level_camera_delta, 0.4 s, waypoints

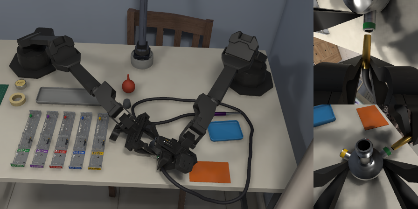R 26 1063 797, 67 72 -19, -27 0 -96, 59. L 43 1047 696, -54 82 -21, 84 53 -11, 9. Camera 1094, 2 73 69, 100 -3 0

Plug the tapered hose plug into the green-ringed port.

R500500500500500500490 L499502504499505497491
